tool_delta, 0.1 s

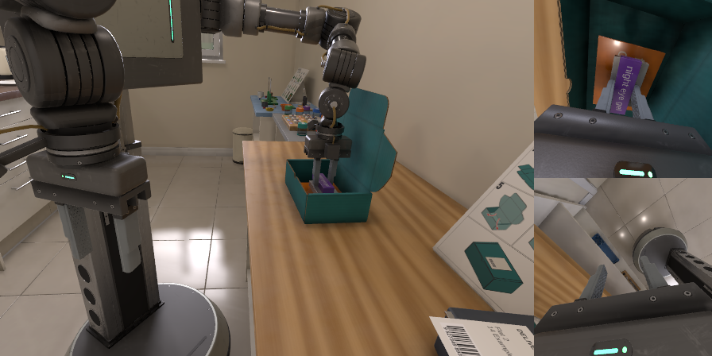R -181 226 288, 0 100 0, -96 0 28, 60. L 165 308 728, 0 100 0, 99 0 13, 29. Base. Camera 366, 2 39 92, 100 -5 0

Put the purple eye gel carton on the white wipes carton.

R501500500500500500500 L500500505500500500515 B500500500
